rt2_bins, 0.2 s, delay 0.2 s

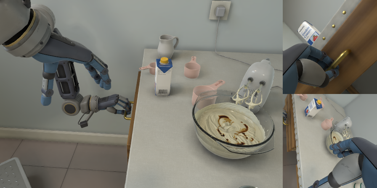R 440 -462 1003, 0 0 -100, 100 0 0, 81, tips 13 -10 103, 18 89 104, 3 90 105, -11 90 102. L 709 -226 651, 62 -55 -56, -42 37 -83, 0, tips 13 -37 101, 18 -43 103, 4 -43 102, -10 -45 101. Camera 325 -795 1237, 50 63 -59, 79 -61 1

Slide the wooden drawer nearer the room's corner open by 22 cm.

0 128 128 128 128 128 128 0 128 128 128 128 128 128 128 128 128 128 128 128 108 146 128 132 131 128 255 128 128 128 128 128 128 128 128 128 128 128 128
